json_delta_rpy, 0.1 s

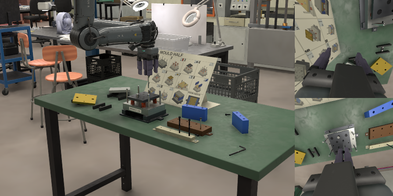R 281 -16 213, 0 0 -100, 64 -77 0, 8. L 300 200 170, 0 0 -100, -94 -34 1, 80. Base. Camera 116 -1790 622, 9 95 -29, 100 -9 -2

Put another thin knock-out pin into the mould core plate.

{"right": {"position": {"x": -0.4, "y": 1.0, "z": -5.1}, "grip": 0.00}}
